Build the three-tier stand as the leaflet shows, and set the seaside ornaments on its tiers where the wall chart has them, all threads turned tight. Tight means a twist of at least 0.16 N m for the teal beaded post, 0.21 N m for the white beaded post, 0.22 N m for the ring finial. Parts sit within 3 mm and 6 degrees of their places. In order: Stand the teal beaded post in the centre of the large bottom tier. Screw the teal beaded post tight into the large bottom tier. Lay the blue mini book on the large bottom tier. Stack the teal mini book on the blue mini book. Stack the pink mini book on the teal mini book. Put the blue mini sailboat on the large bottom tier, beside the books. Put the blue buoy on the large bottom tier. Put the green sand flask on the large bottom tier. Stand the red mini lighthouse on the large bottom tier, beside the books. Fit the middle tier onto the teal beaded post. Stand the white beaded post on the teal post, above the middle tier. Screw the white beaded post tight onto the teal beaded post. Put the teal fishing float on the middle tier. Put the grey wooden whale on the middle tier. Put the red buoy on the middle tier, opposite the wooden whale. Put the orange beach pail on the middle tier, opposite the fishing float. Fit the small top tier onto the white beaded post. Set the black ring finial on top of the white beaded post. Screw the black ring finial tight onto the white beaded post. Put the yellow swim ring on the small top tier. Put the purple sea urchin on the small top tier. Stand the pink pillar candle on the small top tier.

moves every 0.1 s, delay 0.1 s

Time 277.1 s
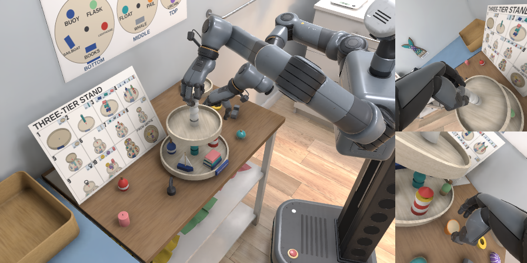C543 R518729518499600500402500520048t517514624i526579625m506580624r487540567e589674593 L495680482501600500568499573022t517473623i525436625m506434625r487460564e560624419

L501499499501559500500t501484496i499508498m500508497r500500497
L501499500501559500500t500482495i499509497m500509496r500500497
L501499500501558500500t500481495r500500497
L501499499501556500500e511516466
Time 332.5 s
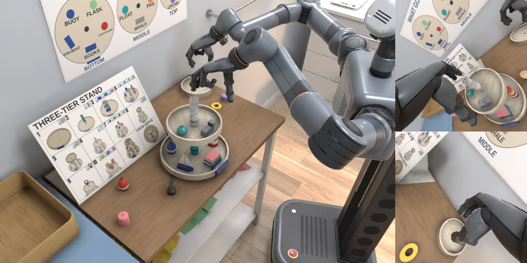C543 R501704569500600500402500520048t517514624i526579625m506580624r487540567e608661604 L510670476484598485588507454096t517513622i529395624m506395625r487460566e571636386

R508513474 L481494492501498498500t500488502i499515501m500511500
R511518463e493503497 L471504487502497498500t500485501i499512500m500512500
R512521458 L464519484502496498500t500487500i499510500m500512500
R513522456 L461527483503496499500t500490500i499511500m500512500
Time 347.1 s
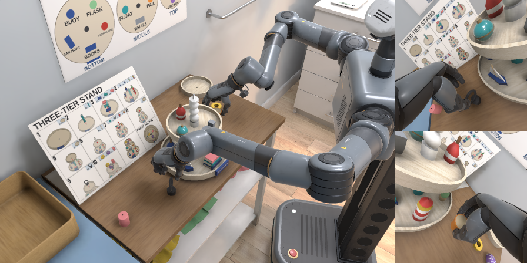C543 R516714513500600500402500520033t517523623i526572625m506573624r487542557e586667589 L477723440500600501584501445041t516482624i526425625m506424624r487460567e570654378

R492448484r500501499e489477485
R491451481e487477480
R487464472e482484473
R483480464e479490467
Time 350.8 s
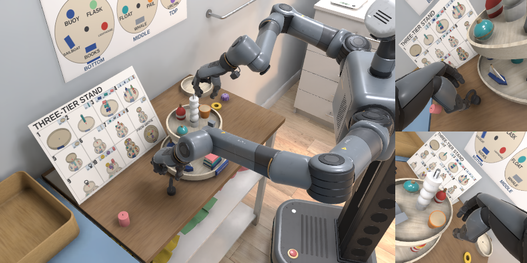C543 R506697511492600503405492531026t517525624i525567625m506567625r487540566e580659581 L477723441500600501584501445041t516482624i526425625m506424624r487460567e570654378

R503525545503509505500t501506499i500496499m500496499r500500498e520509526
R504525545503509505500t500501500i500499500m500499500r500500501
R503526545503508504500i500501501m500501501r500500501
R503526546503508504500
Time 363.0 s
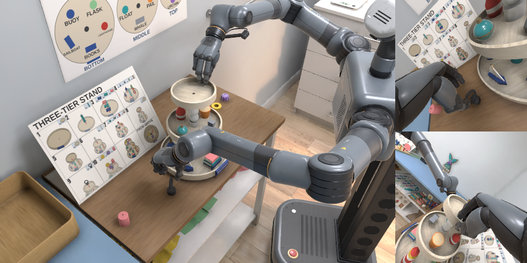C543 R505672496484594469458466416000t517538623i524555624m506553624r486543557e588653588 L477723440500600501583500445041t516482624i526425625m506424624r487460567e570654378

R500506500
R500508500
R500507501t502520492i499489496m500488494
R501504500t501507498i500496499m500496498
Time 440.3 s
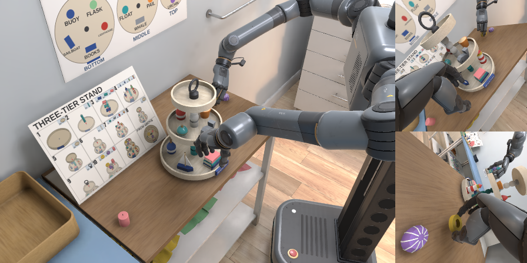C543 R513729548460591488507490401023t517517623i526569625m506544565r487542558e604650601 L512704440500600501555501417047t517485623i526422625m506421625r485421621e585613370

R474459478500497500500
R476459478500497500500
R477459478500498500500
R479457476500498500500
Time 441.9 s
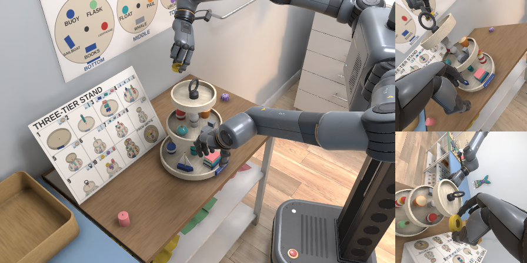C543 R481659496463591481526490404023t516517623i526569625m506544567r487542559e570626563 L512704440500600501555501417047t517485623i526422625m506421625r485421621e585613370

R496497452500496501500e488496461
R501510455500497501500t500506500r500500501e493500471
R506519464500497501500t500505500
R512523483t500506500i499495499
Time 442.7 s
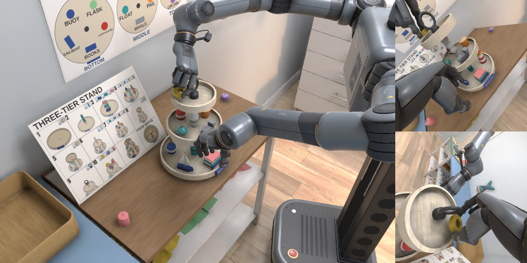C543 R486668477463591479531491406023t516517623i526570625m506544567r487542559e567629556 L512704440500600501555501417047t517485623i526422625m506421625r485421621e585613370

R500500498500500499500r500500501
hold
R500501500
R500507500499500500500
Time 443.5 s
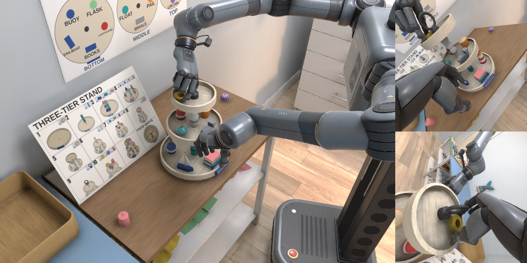C543 R486673475464590477531488406023t516517624i526569625m506544567r487542560e567632556 L512704440500600501555501417047t517485623i526422625m506421625r485421621e585613370

Rt500499500i500501500
Rt500498500
Ri500502500
Rt501496500i500502500
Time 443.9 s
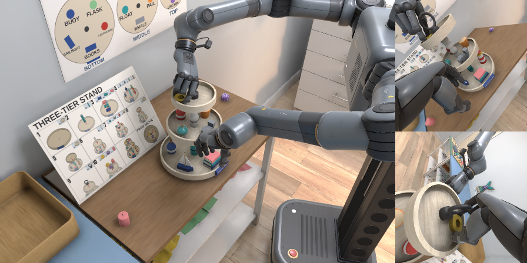C543 R486674476464590477531488406025t515516623i526571625m506544567r487542560e567633556 L512704440500600501555501417047t517485623i526422625m506421625r485421621e585613370

Ri500502500
Rt501496500 L500500500
Rt501496500
Rt501496500
Rt501496500
hold
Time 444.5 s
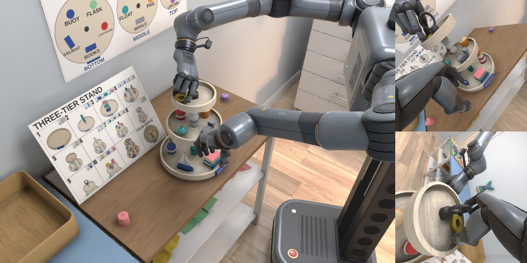C543 R486674476464590477531488406029t515513623i526573625m506544567r487542560e567633556 L512704440500600501555501417047t517485623i526422625m506421625r485421621e585613370

hold
R500501500501500500500
R500501501502500500500t502503501i499497500m500500508r500499507
Rt502506501i500494500
Rm500500506r500499505
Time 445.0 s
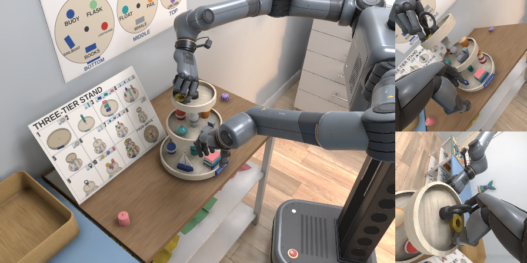C543 R486674476464591479532490406026t515514624i526570625m506544573r487540566e567632556 L512704440500600501555501417047t517485623i526422625m506421625r485421621e585613370

R500501500t502506500i500494500
Rt502503499i500497499
Rt502507499i500493498m500500498r500500498
Rt502511499i499490497m500500497r500500497
Rt502512499m500500497r500500497
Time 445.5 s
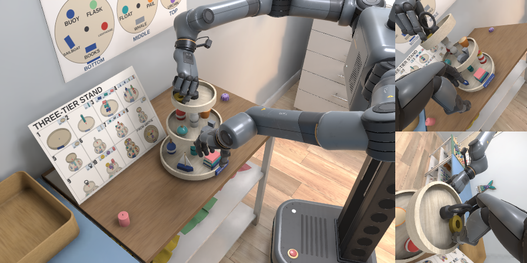C543 R486674476464591479531491406024t515515623i525567625m506544574r487540566e567632556 L512704440500600501555501417047t517485623i526422625m506421625r485421621e585613370

Rt502513498i499490497m500500497r500500497
Rm500500497r500500497
Rt503512499m500500497r500500497
Rt503509499i499493498m500500497r500500497
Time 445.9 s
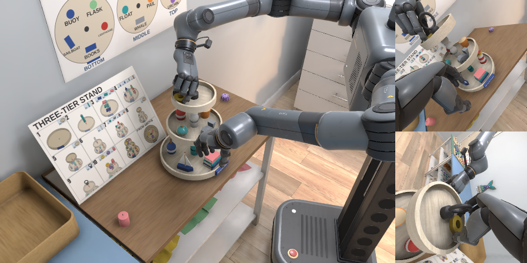C543 R486674476464591479531490406023t514516623i525567625m506544570r487540562e567632556 L512704440500600501555501417047t517485623i526422625m506421625r485421621e585613370

Rt503506500i500495499m500500497
Rt503508500i499494499m500500497r500501498
Rt503509499i499492498
Rt502507500i499493499
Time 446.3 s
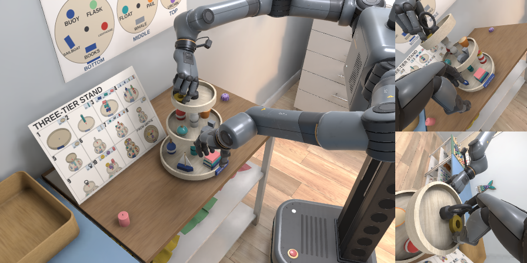C543 R486674476464591479531490406023t515516624i525568625m506544566r487541559e567632556 L512704440500600501555501417047t517485623i526422625m506421625r485421621e585613370

R501500499t501502500i500498500m500500501
Rt500499500i500501500r500499501
R500500500t500499500i500502500
Rt500498500i500502500
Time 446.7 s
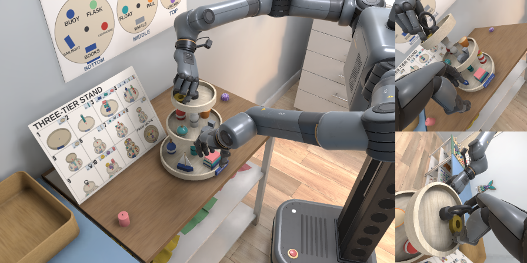C543 R486674476464591478531490406028t514513624i526571625m506544567r487540559e567632556 L512704440500600501555501417047t517485623i526422625m506421625r485421621e585613370

Rt500497500i500502500
Rt500496500i500503500
hold
Rt500497500
hold
Rt501498499
Rt501498499
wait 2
Lt500501500i500498500
Lt500507501i501491501m500495500r501506498
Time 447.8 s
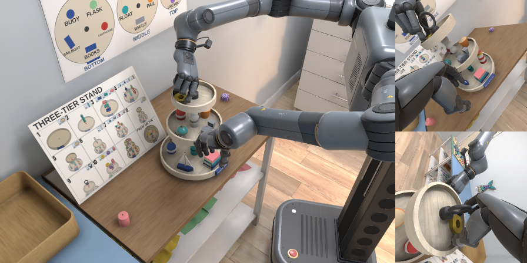C543 R486674476464591478531490406032t515510623i526573625m506544567r487540559e567632556 L512704440500600501555501417047t517485623i526421625m506421625r485421621e585613370

Lt500516501i502482501m500486501r502522488
Rt500500501 Lt500520500i502480500m500478501r502534469
Lt500520498i502483498m500478500r502531457
Li501490498r501515461
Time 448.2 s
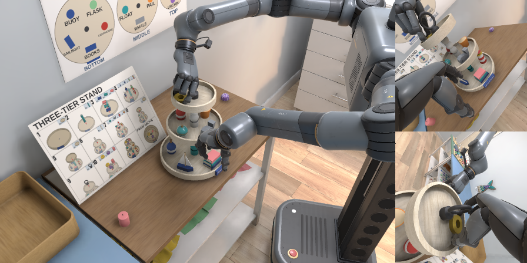C543 R486674476464591478531490406032t515510623i526573625m506544567r487540559e567632556 L512704440500600501555501417096t517509623i529396624m506397626r487459582e585613370

Rt500501500
Lt500502499m500498499
Lr500500497
R500494500e501493500 L501491502t500496501i499510501m500505499
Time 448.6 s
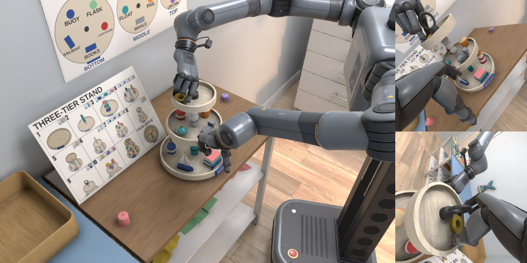C543 R486674476464591479531490406031t515511623i526573625m506544567r487540559e567632556 L512703440500600501555501417096t517512622i529395623m506394625r487460567e585613370

R500482500t499500500 L503474507t500490502i499515502m500511500
R501470502500501499500t500501500i500502500m500500502r500500502 L506460511500501500500t500485502i499514501m500512500
R502464507501504499500t500501500i500503500 L508452513t500485501i499512500m500513500
R503462515501509498500t501503500m500500505r500500504 L508449514t500489500i499510500m500512500
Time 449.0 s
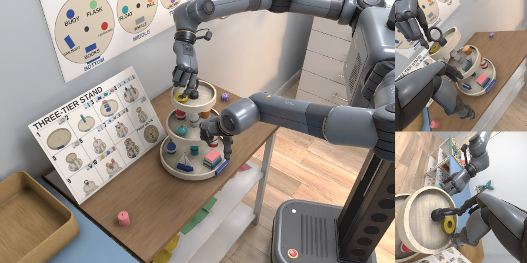C543 R486663477464591480529490405031t515512623i526575625m506544568r487540561e568626556 L514688444500600501554501416072t517498624i527412625m506407624r487460567e590611368

R504465526502515496500t501504500m500500505r500500504e511475523 L508449515500501500500t500490500i499510500m500512500
R505476535502520494500t501504500m500500505r500500504e515475530 L509453520t500495500i500504500m500506500
R507490543501524492500r500500503e520479536 L512460528500502499500t500497500i500503500m500505500
R507503547500527491500t501501500e522486537 L515473538500503499500t500497500m500504500
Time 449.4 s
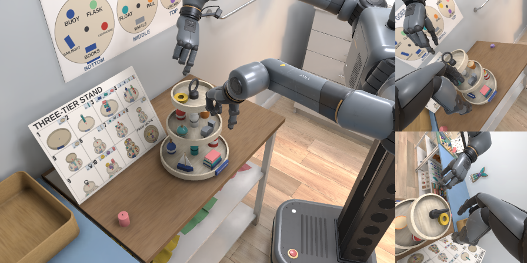C543 R489653494469595494494492400027t516516623i526576625m506544574r487540566e574616569 L519667455500600501552501415053t517489624i527420625m506419624r487460567e592609368

R506512549499528491500e524491536 L518488545500503500500
R506517548497527491500e524493532 L518499549500503500500t500497500
R507519547497527491500 L517505550500503500500t500496500i500503500m500502500
R507518546497527491500 L515513548500503500500t500499500i500501500m500501500e469486526
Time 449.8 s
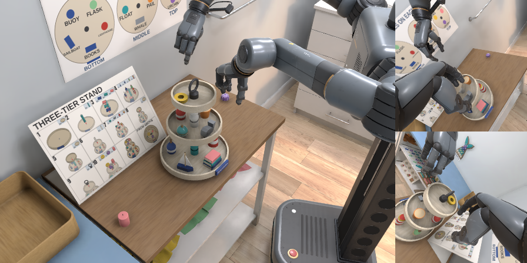C543 R492659513480598501458492410027t517516623i526576625m506544574r487540566e585613583 L526666474501600500549500413048t517486624i526422625m506421625r487460567e582603375

R506518547497527492500 L512523545501503500500t500499500m500499500e468489529
R506518547497527492500 L510529542501502500500i500499500m500499500
R507518547497527491500 L509532541501502500500
R506516543497525492500e516496512 L507533542501503500500
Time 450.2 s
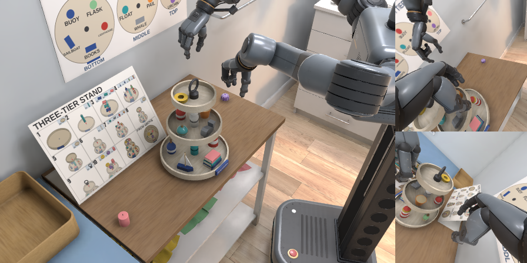C543 R495667534493600501425496435027t517516623i526576625m506544574r487540566e594611592 L531677493501600500545499411047t517485624i526422625m506421625r487460567e567601389

R505514536498520494500e513496509 L506533542501503500500
R503509524499513496500 L505533542501502500500
R501504510500506498500 L503533542501502501500
R500501501 L501532542501503501500
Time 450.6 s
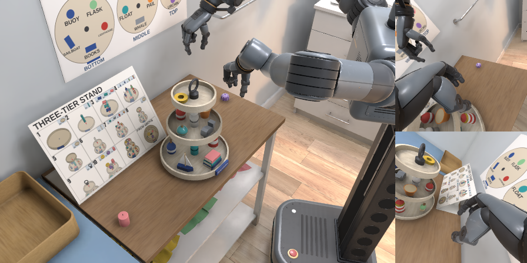C543 R496671545500600500412500452027t517516623i526576625m506544574r487540566e598610595 L533692512501600500542499409047t517485624i526422625m506421625r487460567e552608406

L501532542
L500532542501502500500e483527543
L499532542501503501500
L498532542
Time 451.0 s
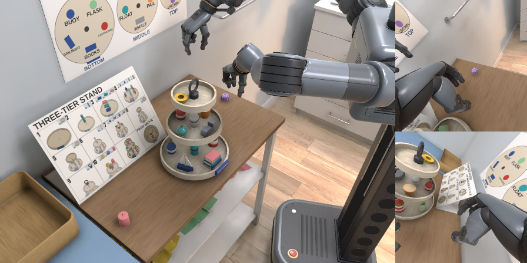C543 R496671544500600500412500452027t517516623i526576625m506544574r487540566e598610595 L534706530501600500538499407047t517485624i526422625m506421625r487460567e544619425

L496532543501502501500
L494532542501503500500
L492531542e503525544
L492532542500502501500
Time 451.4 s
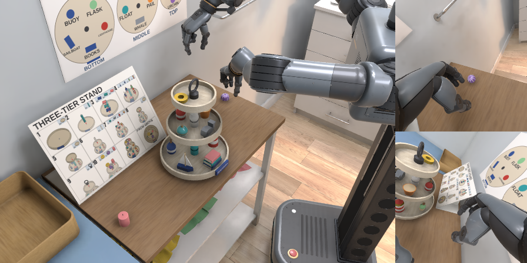C543 R496671544500600500412500452027t517516623i526576625m506544574r487540566e598610595 L532719549502600500535499406047t517485624i526422625m506421625r487460567e544631445

L492532543500502501500
L492529539501502501500
L493523532501502501500
L494516520
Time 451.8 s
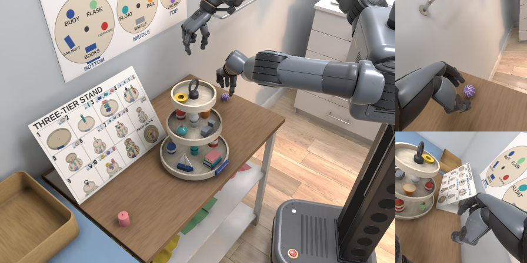C543 R496671545500600500412500452027t517516623i526576625m506544574r487540566e598610595 L530732567502600500531499405047t517485624i526422625m506421625r487460567e550641464

L496507508
hold
hold
hold
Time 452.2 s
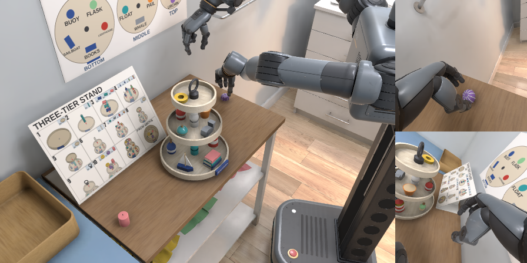C543 R496671544500600500412500452027t517516623i526576625m506544574r487540566e598610595 L529733568501600500531500405047t517485624i526422625m506421625r487460567e552643467

hold
L499510500
L499520500
L500523500e507513506
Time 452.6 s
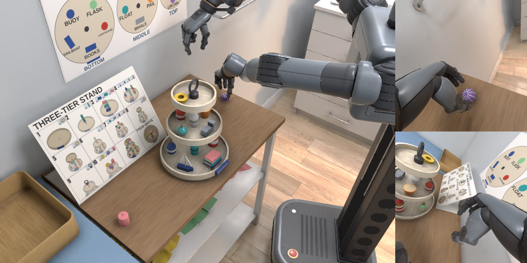C543 R496671545500600500412500452027t517516623i526576625m506544574r487540566e598610595 L528739568501600500531500405047t517485624i526422625m506421625r487460567e553647468

L500519500
L500511500
hold
hold
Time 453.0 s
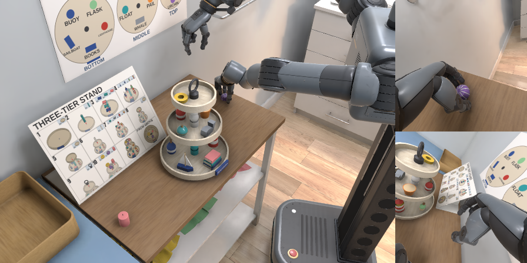C543 R496671545500600500412500452027t517516623i526576625m506544574r487540566e598610595 L528743568501600500531500405047t517485624i526422625m506421625r487460567e555650469

Lt500497500i500503500m500503500
Lt500495500i499506500m500505500
Lt500495500m500505500
Lt500495500i499506500m500505500
Lt500495500i499506500m500505500
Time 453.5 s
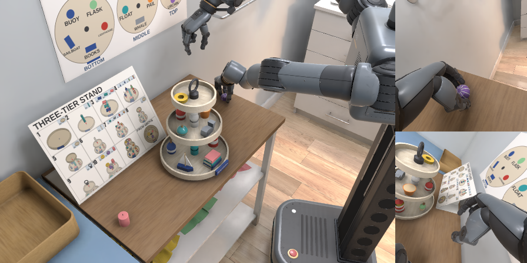C543 R496671545500600500412500452027t517516623i526576625m506544574r487540566e598610595 L528743568501600500531500405038t517481624i526427625m506426624r487460567e555650469

Lt500495500i499507500m500505500
Lt500499499i500503499m500501500
Lt500494499i500503499
Lt501489498i500504499m500502499r500500497
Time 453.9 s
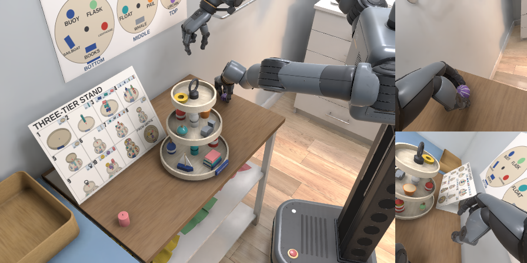C543 R496671545500600500412500452027t517516623i526576625m506544574r487540566e598610595 L528743568501600500531500405034t517480624i526431625m506429625r487460567e555650469

Lt501487498i500506499m500504499
Lr500500497
Li499508498m500506498r500500497
Lr500500497
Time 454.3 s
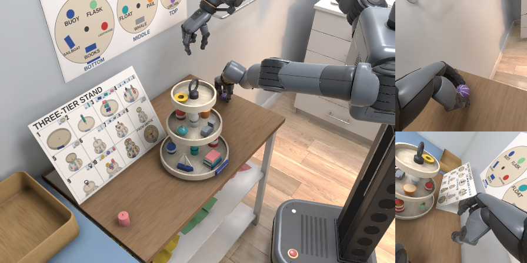C543 R496671545500600500412500452027t517516623i526576625m506544574r487540566e598610595 L528743568501600500531500405032t517478624i526430625m506429625r487460563e555650469

Lr500500497
hold
L500497499m500505499r500499497
L501484494500497500500
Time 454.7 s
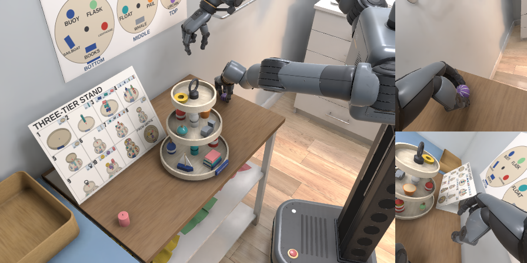C543 R496671545500600500412500452027t517516623i526576625m506544574r487540566e598610595 L528743568501600500531500405032t516478624i526431625m506430624r487460560e554649469

L502470487500494500500
L504464475500488500500t502488498r500499499
L506464465500482500500
L506463461500479500500
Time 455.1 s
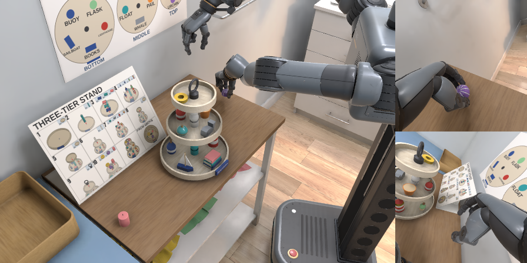C543 R496671545500600500412500452027t517516623i526576625m506544574r487540566e598610595 L530728558500600500548500412032t517478624i526431625m506430625r487458557e546642454

L506463461500479500500r500499499e489478462
L505463462499479499500e492475467
L503463462499479499500e496476469
L501464461499479499500e498475469
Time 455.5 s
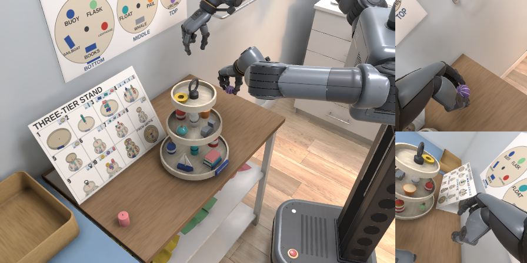C543 R496671545500600500412500452027t517516623i526576625m506544574r487540566e598610595 L532712541500600501573500431032t517478624i526431625m506430625r486457557e543632438

L499463460499479499500e501473473
L498463460498479499500
L497463461498478499500
L495463462499478500500
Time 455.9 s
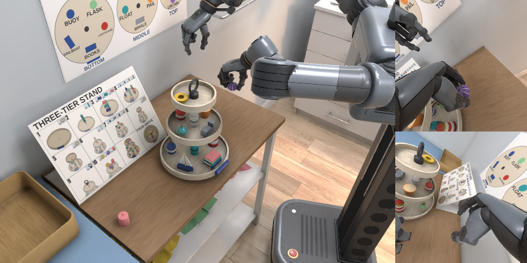C543 R496671544500600500412500452027t517516623i526576625m506544574r487540566e598610595 L531698526501600501589500454032t517478624i526431625m506430625r486457556e544622426

L493463463499479500500
L491463463499479499500e510476478
L490463462498478499500e511476479
L489463462498478499500e512478480
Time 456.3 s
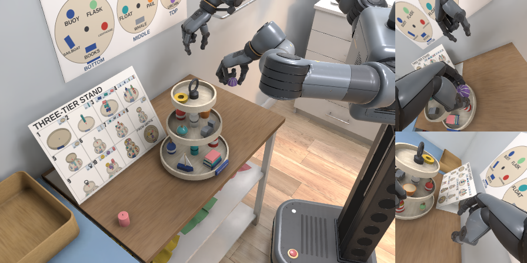C543 R496671544500600500412500452027t517516623i526576625m506544574r487540566e598610595 L528681510501600502599500485032t517478624i526431625m506430625r486457556e548612415

L488464463499478499500
L485467462499477499500
L481472459499475499500
L476480457499474499500
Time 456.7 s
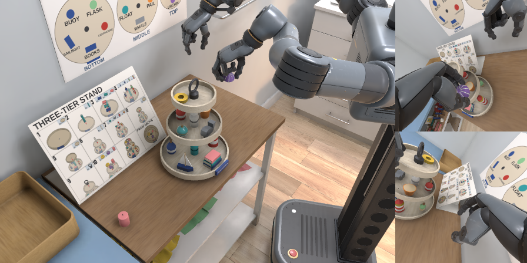C543 R496671545500600500412500452027t517516623i526576625m506544574r487540566e598610595 L522666494501600502598499519032t517478624i526431625m506430625r486457556e553606406

L473488457499473499500e508494488
L470500461499474499500e504498494
L469510469499477500500
L474517486499486500500
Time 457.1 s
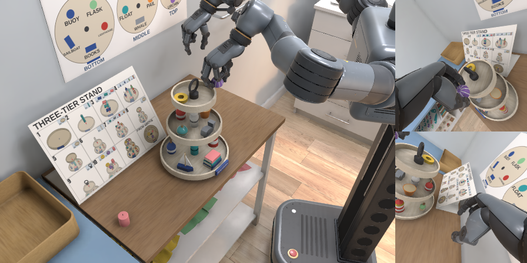C543 R496671544500600500412500452027t517516623i526576625m506544574r487540566e598610595 L508664475501600502581498558032t517478624i526431625m506430625r486457556e555606402

L482519502499495500500
L491513506
L498505503
hold
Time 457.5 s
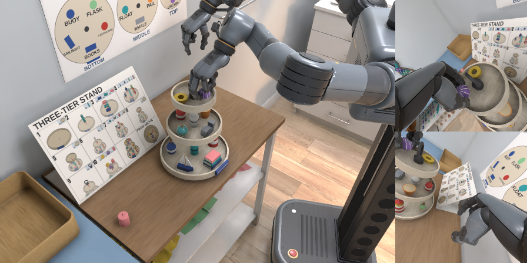C543 R496671545500600500412500452027t517516623i526576625m506544574r487540566e598610595 L503669476501600501579499562032t517478624i526431625m506430625r486457556e553609405

hold
hold
hold
L500507501
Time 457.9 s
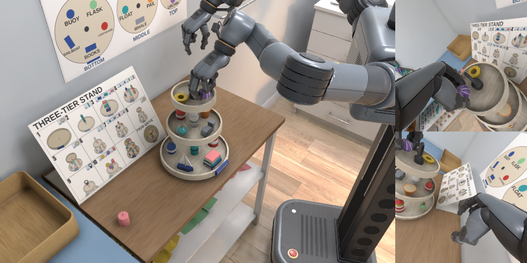C543 R496671544500600500412500452027t517516623i526576625m506544574r487540566e598610595 L503669475501600501579499562032t517478624i526431625m506430625r486457556e553609405

L500513500
L500513500
L500508500t500491498i500505499m500504499
L500504500t500497500i500502500m500501500
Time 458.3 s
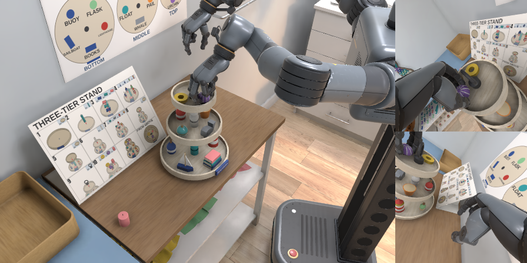C543 R496671544500600500412500452027t517516623i526576625m506544574r487540566e598610595 L503674476501600501579499562032t517478624i526431625m506430625r486457556e552611405

Lt500501500i500499500m500499500
L501500500t500501500i500499500m500499500
Lt500501500i500498500m500498500
Lt500502500i500498500m500498500
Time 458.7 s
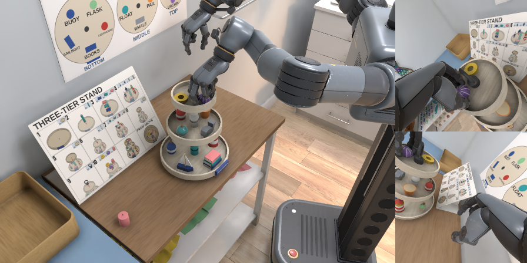C543 R496671545500600500412500452027t517516623i526576625m506544574r487540566e598610595 L503674476501600501579499562036t517481624i526428625m506428625r486457556e552611405

Lm500498500
Lt500501500i500498500m500499500r500501502
Lt500499500r500501505
Lr500501505
Lr500501506
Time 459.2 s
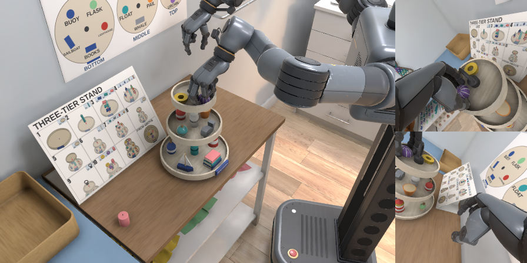C543 R496671545500600500412500452027t517516623i526576625m506544574r487540566e598610595 L503674476501600501579499562038t517481624i526426625m506426625r487459561e552611405

Lr500501505
Lr500501504
hold
L500498500
